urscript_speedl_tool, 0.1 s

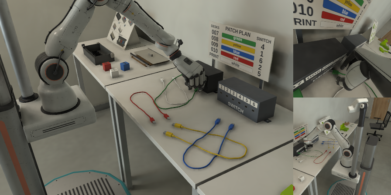R 208 636 1283, 10 99 13, 79 0 -61, 17, tips 21 40 176, 22 94 178, 9 62 105, -15 57 94, -30 55 84. Base. Camera 663, -3 47 88, 100 7 0

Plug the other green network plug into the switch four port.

speedl(in_tool([0.003, -0.011, 0.006, 0.00, 0.00, 0.00]), a=5)
rq_move(223)
set_thumb([0.000, 0.000, 0.000])
set_index([0.000, 0.000, 0.000])
set_middle([0.000, 0.000, 0.000])
set_ring([0.000, 0.000, 0.000])
set_little([0.000, 0.000, 0.000])
set_base([0.000, 0.000, 0.00])
